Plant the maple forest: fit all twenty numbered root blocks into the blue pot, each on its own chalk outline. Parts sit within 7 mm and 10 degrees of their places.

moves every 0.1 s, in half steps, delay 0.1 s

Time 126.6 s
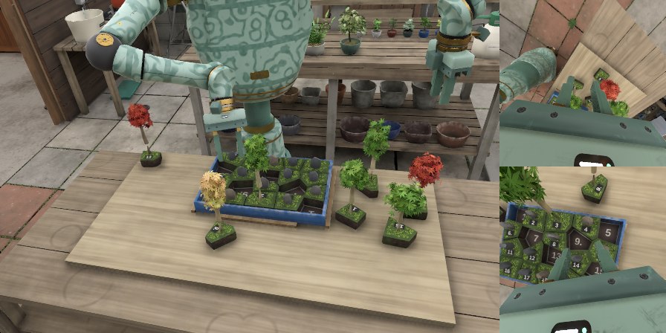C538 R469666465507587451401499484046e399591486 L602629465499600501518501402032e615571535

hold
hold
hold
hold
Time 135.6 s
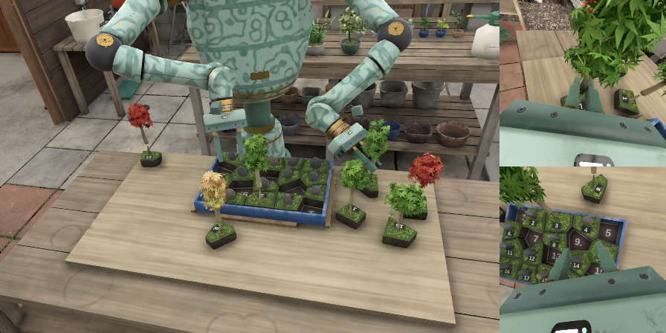C538 R469666465507587451401499484046e399591486 L569676458563547438432495427011e587609520

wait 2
L501484502
L498466501500506500500
L494442496500526500500
L486422490500548500500e561420506
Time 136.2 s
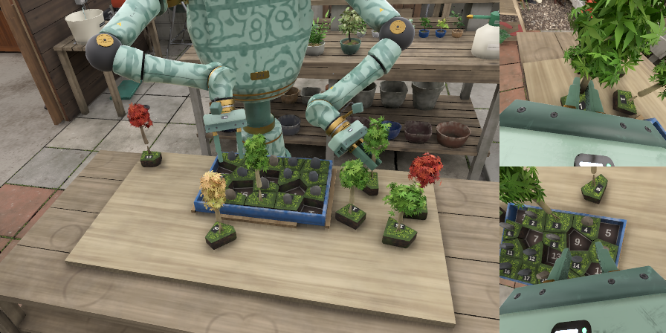C538 R469666465507587451401499484046e399591486 L569673458562547437430495428012e589608520

L471408485500564500500e567398508
L457404479500570500500e562390514
L437412478501574502500e552406522
L422420477500574500500e540426524
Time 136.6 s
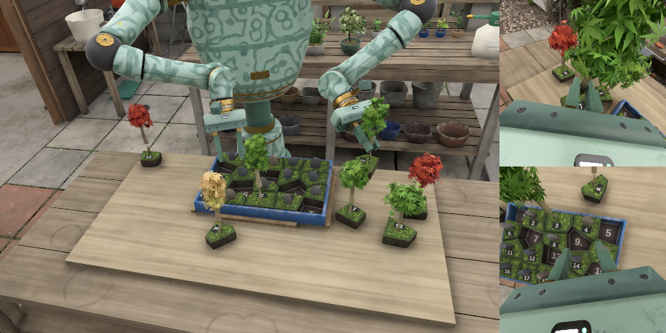C538 R469666465507587451401499484046e399591486 L563655455531547418408495462012e602589522

L405438483500574500500e522444514
L392458487500574500500e508464504
L385482492500574500500e495480491
L382500495500574500500e482494479
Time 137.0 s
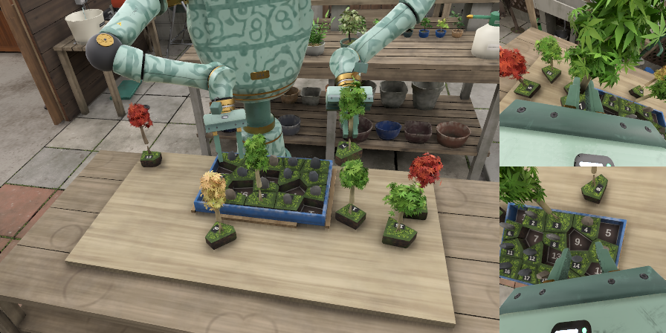C538 R469666465507587451401499484046e399591486 L545642451486548413401494513012e607577525

L387520499500574500500e473506471
L396534505501570502500e472532476
L417540510502560499500
L436538512502548499500
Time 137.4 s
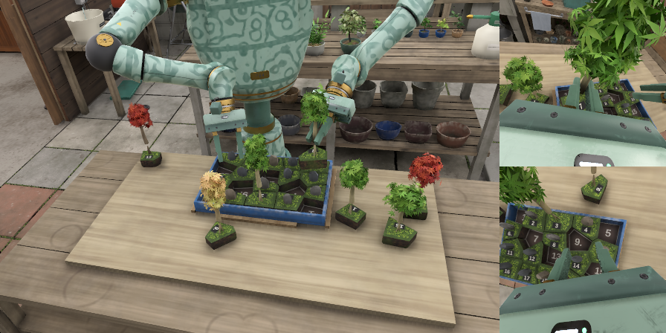C538 R469666465507587451401499484046e399591486 L521645450445547431420494560012e602579520

L456530507500532500500
L470522506500518500500
L486512503500508500500
hold
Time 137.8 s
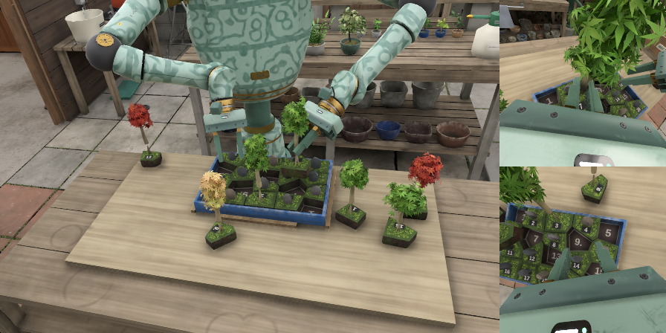C538 R469666465507587451401499484046e399591486 L511652451430548447437494578012e598588518

hold
hold
L494508500499500503500
L490520497497502503500
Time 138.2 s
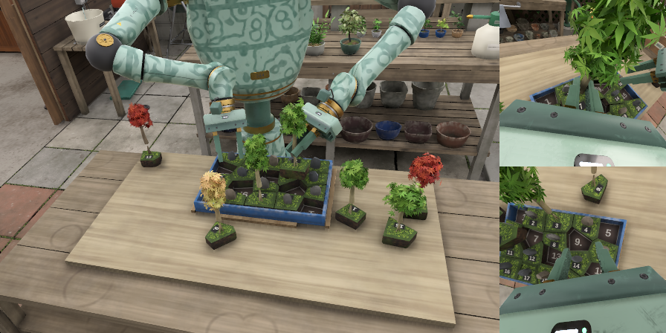C538 R469666465507587451401499484046e399591486 L511652451429548448438494579012e598589518

L491534499
L496540499
L498542501499500503500
L500542500
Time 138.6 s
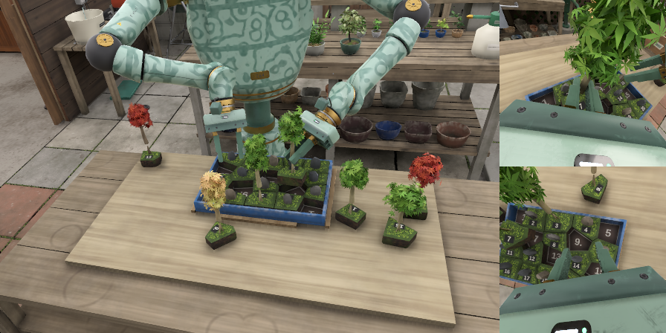C538 R469666465507587451401499484046e399591486 L509659450428546448439494579012e596598520

L499540503
L499536503
L498530501
L500524500
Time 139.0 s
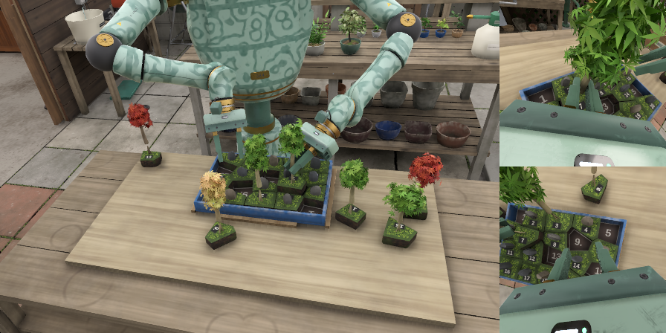C538 R469666465507587451401499484046e399591486 L509668450428545448439494579012e594608523

L501516502
L499512503500500500518
hold
hold
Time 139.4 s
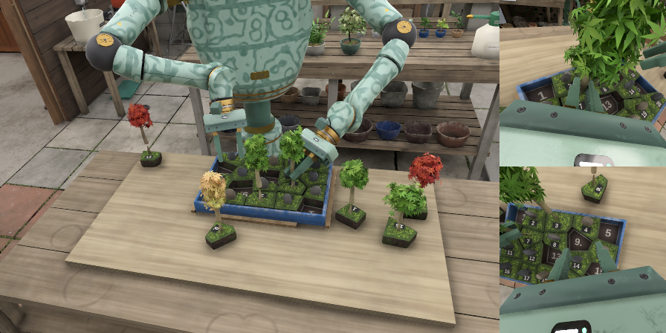C538 R469666465507587451401499484046e399591486 L510672450428545448439494579023e592612525

hold
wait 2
R485498499 L513492508
R467498497 L527482518500500500504
R440498493 L547472530500496500500
